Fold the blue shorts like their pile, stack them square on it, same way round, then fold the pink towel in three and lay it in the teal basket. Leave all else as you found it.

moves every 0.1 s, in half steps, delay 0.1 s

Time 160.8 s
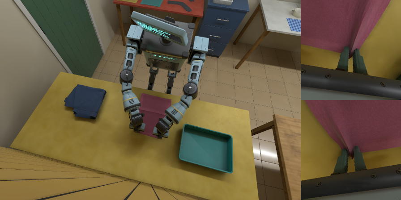C562 R481780329498600491597500478011e461708406 L522779318498600492597500477011e573707379

hold
hold
L499510502
R503508500500500500494 L497510500500498500494
R503508500500500500494 L497508500500500500494
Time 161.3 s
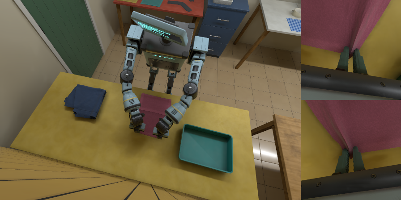C562 R481780329498600491597500478005e461708406 L522779318498600492597500478006e572707379

L500508500
hold
hold
R500508500500500500490
L500510500501498498490
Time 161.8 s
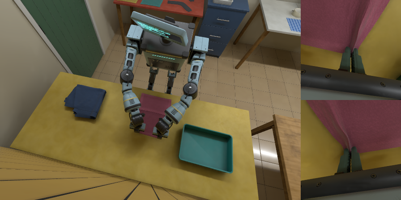C562 R481780329498600491597500478004e461708406 L522779318498600492597500477005e573707379

hold
L500508500500500500500
hold
hold
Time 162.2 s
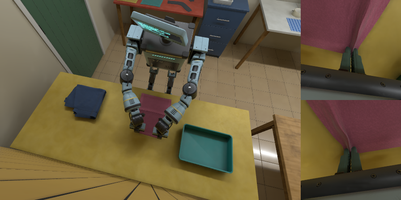C562 R481780329498600491597500478004e461708406 L522779318498600492597500478004e572707379

hold
R500506500 L502506501
R502504501 L502504501
R500498503497500500500 L502500504497500500500
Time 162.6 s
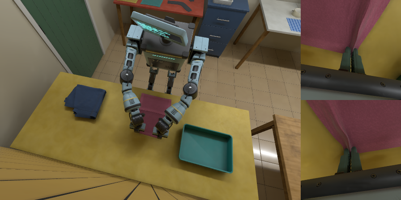C562 R481779329498600491597500478004e460708406 L522779318498600491597500478004e573707379

R501492506 L502494507
R500486507497500500500 L502486507496500499500
R503482510494500501500 L502480507494500501500
R502476514493500502500 L503476512493500502500
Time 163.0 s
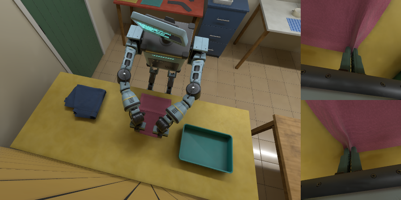C562 R481777331497599488597500478004e454705407 L522776320498599488597500477004e579703377

R504472515493500502500 L504474515493500502500
R504468515492500501500 L504470518492500501500
R504468518492500501500 L503468520490500503500
R505468521492500501500 L505468521490500503500
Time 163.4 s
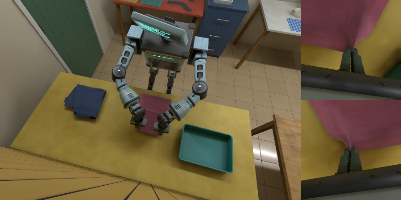C562 R482769335496598481597500477004e445699409 L523768324495598480597500478004e588697376

R503468522490500503500e467466511 L505468521492500501500e532464501
R503468522490500503500 L505468521492500501500
R505468521490500503500 L503468522490500503500
R506470522490500503500 L505470524490500503500
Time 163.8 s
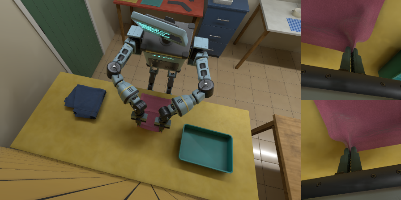C562 R483763339494596474597500477004e439692411 L524762328494596474597500477004e595690375

R505468524489500502500 L505468524490500503500
R504468525489500502500 L504468525489500502500
R504466525490500503500 L505466526489500502500
R507466528490500503500e483472513 L505464526489500502500
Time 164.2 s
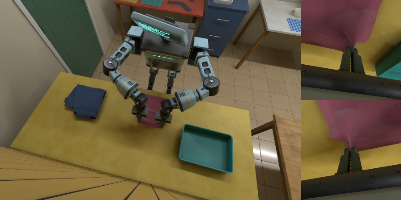C562 R484754346492593465597500477004e433687414 L525754335492593465597500477004e601684376

R506464529489500502500e482470514 L506464529490500503500
R505464531489500502500e485470514 L505464531490500503500e518468506
R505466531490500503500 L506466529489500502500e517470507
R506468529490500503500 L506468529489500502500e516472509
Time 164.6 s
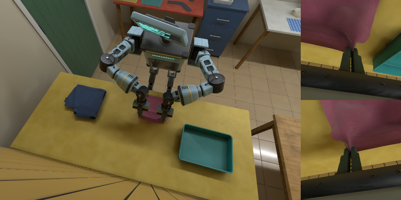C562 R485747352490590458597500477004e430680418 L527747341490590458597500477004e605677378

R507472530490500503500 L505472531490500503500
R507476530490500503500 L506476532490500503500
R507476530489500502500 L506476532489500502500
R506484532489500502500 L506484529489500502500
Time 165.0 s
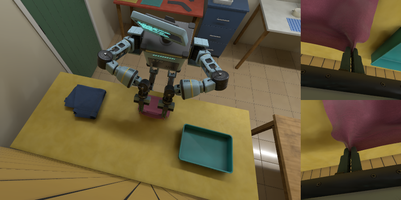C562 R487742359489587451597500477004e427676420 L528741348488586451597500477004e609673380

R505488531490500503500 L506490529490500503500
R506496529492500501500 L505496531492500501500
R507502530492500501500 L505502531493500500500
R505510531493500502500 L505510531494500501500e499494502
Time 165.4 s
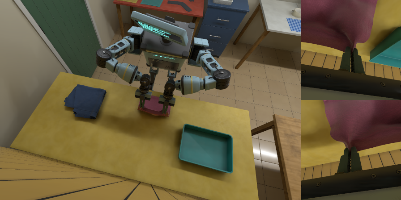C562 R488741366487582444597500477004e426675422 L529740355487582445597500477004e610672380

R506516529494500501500e504502498 L507514530493500502500
R507520530494500501500 L507518530493500502500
R507522530493500502500 L505522531494500501500
R506528532493500502500 L505528531494500501500
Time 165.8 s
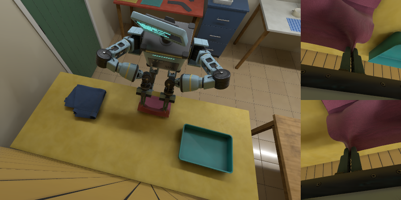C562 R490745372486580441597500477004e426677421 L531744361486580441597500477004e609672380

R505528531494500501500 L505528531493500500500
R507530530494500501500 L506530532494500501500
R507530530493500502500 L506530532493500502500
R507528530493500502500e511516488 L506528529493500502500
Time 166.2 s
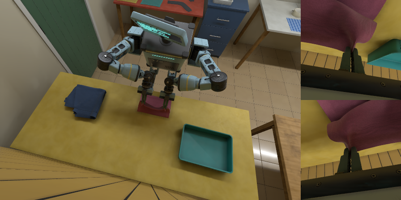C562 R491752380485576437597500477004e427681419 L532751369485576437597500477004e606677378

R506526529494500501500e513514489 L506526529492500501500
R505526531493500502500 L505526531492500501500
R506526532492500501500 L505526531492500501500
R506522529489500502500 L506522529492500501500e475520494
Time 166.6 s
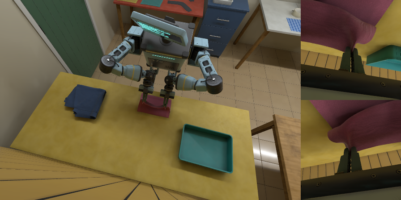C562 R492756386484572433597500477004e431686416 L533756375484572432597500477004e601682377

R506526529490500503500 L506526529492500501500e469522495
R506526529490500503500 L506526529490500503500e465530497
R506526529492500501500 L505524531490500503500
R506524529492500501500 L506526529492500501500
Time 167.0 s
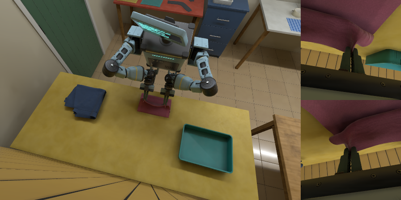C562 R493762392483567428597500477004e435693413 L534761381483567428597500477004e594689376

R507524528490500503500 L506524529492500501500
R505524526493500502500e529528487 L505524526492500501500
R505522524493500502500 L505522524492500501500
R503520520493500502500 L503520520493500502500
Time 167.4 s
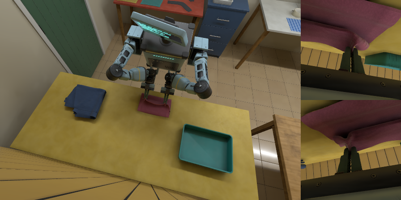C562 R495767398482562424597500477004e442700410 L536766387482562424597500477004e588697376

R504518518494500501500 L504518518494500501500e475522504
R504514515494500501500 L504514515494500501500
R502512514 L502512514
R502512511497500500500 L502510511497500500500
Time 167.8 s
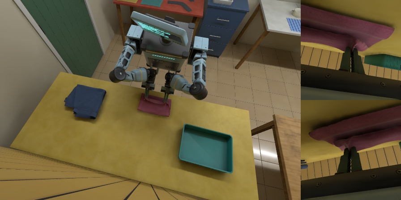C562 R495771402482559421597500477004e445705409 L536770391481559421597500477004e583702376

R501508508 L501508508497500500500
R501506506 L501506506
R500504503499500502500 L500504503
R502502501
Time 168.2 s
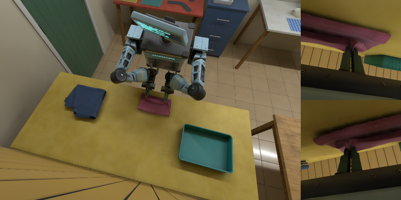C562 R495772403481558421597500477004e447708409 L536771392481558421597500477004e582704377

hold
L500502500
hold
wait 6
R500498500500500500510 L500498500500500500510
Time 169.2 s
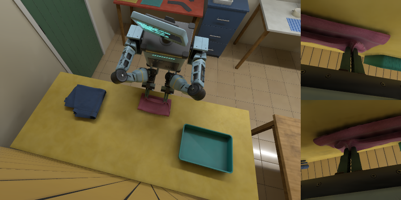C562 R496772403481558421597500477004e447708409 L536771392481558421597500477004e582704377

R499496502 L500496500
R500496500
hold
hold
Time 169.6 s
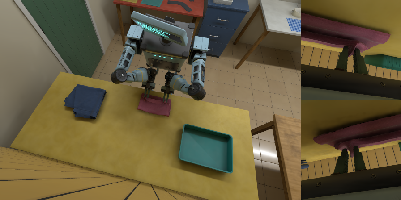C562 R496771403481558421597500477014e447708409 L537771392481558421597500477014e582704377

hold
B495500500
B483500500
B469500500
R501496508 B460500500
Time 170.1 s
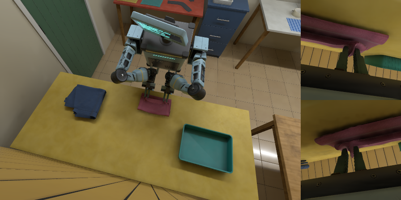C562 R497772407481558421597500477014e448708416 L537771396481558421597500477014e584704383

B461500500
B473500500
hold
hold
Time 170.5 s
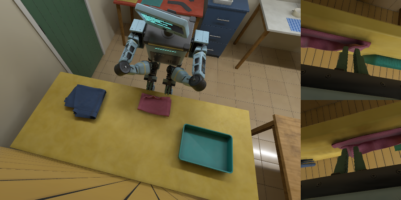C562 R500771423481557420597500477014e451708428 L541770412481558420597500477014e586704395

hold
hold
hold
hold
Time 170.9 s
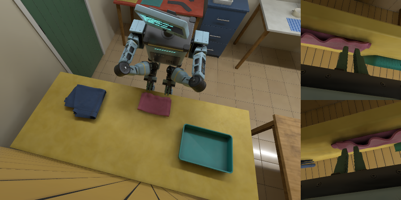C562 R500771421481558421597500477014e451708427 L541771410481558421597500477014e586704395

hold
hold
hold
R500498500503500500540 L500498500503500500540
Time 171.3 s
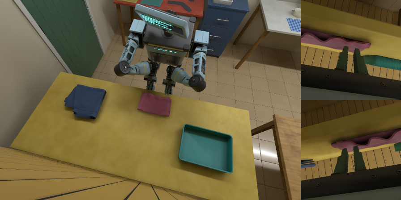C562 R500771421481558421597500477014e451708427 L541771410481558421597500477014e586704395

R498496496506500499540 L501496496506500499540
R497490490510500497540 L500492490510500497540
R497486488515500496532 L499486487515500496531
R496482482521500495500 L499482484521500495500
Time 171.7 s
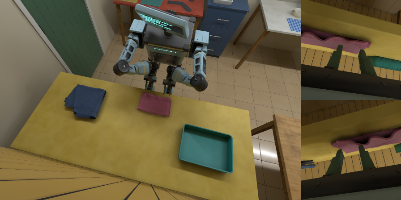C562 R499770419482563424597500477051e446703428 L541769408482563424597500477053e591699394

R495482479526500495500 L500482480526500495500
R495482476529500494500e453448520 L501482476530500493500e557446500
R493482475530500493500e456450522 L499484474530500493500e554448505
R493486475530500493500e461458523 L499488474530500493500
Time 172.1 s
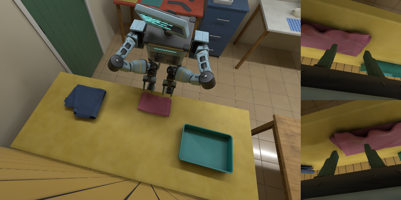C562 R498766415485577438597501477062e436693433 L541765404486577438597500477062e604689394

R495490474530500493500 L499492474530500493500
R495496474530500493500 L499496474529500494500
R493500472530500493500 L499498472529500494500
R491502471528500493500 L498502469529500494500
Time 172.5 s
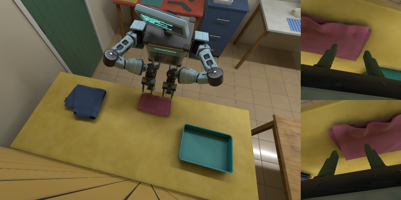C562 R497764409490590458597500477062e430688437 L540764398490590458597500477062e612684395

R493504470528500493500 L498504469529498494500
R493506470528500493500 L497508470528500493500e504498501
R493508470528500493500 L498510469528500493500e496504499
R493510470526500495500 L498510469528500493500e494508498
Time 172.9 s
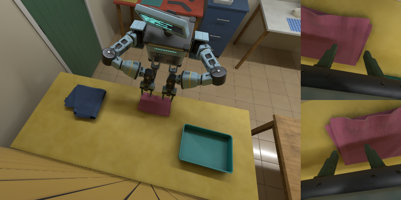C562 R495765402496598481597500477062e429689438 L540765390496598481597500478062e614684395

R494510471524500495500 L497512470525500493500
R496510475521500495500 L496510475521500495500
R496512482517500497500 L499512482517500497500
R497506488511500498500 L498508486510500497500
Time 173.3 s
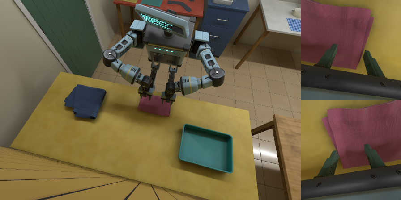C562 R494767396499600497597500477062e431692436 L539767385499600498597500478062e612687395

R498504493507500498500 L499506492506500499500
R498502496
L501500498500500500500
hold
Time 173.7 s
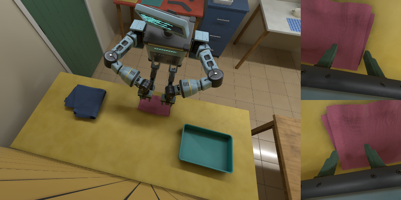C562 R494768395500600500597500477062e432693435 L539768384500600500597500478062e611688394

hold
R500502500500500500494 L500502500500500500494
R497512500 L498508499
R496522499 L497516498
R494528498499500502500 L497522498
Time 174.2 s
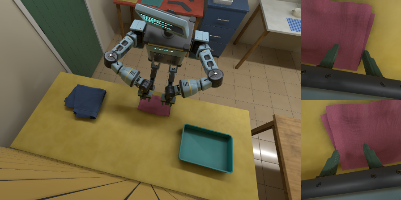C562 R494770395500600500597500477056e432694435 L539769383500600500597500478056e610689394

R493528500 L497524498
R494522501 L498522499
R497516500 L498516499498500499500
R500512500 L500512500
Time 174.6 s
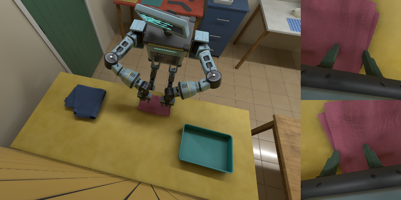C562 R493775395500600500597500477056e432697435 L538774383500600500597500478056e609692394

R500508500 L500508500
R500506500 L500506500
R500508500 L500506500
R500508500 L500508500
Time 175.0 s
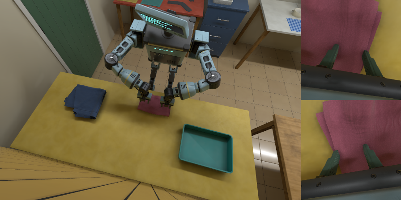C562 R493777395500600500597500477056e432698435 L538776383500600500597499478056e609693394

R500508500 L500508500
L500508500
R500504500
R500506500 L500506500
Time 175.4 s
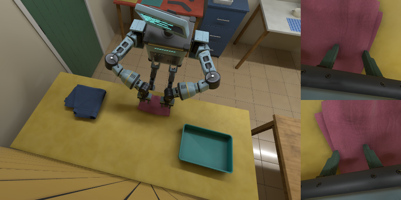C562 R493778395500600499597500477056e432698435 L538777383500600499597500478056e609694394

hold
R500506500
L500506500
hold
R500508500
L500506500
R500506500 L500508500
hold
R500506500500498500495 L500506500500500500494
hold
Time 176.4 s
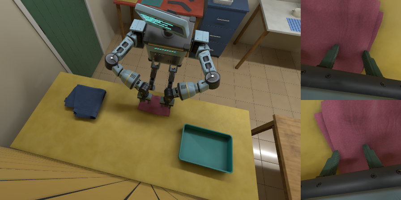C562 R493778395500600499597500478054e432698435 L538777383500600499597500478054e609694394

R500508500
R500508500
L500508500
R500506500
R500508500502500501496 L500506500501500498497
R503508500
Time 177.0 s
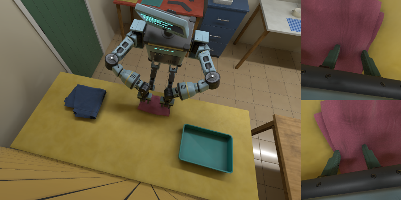C562 R493778395500600499598500478050e432699435 L538777383500600499597500478050e608694394

L500508500
L500508500
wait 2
R503506500501500498495 L499508502500500500495
hold
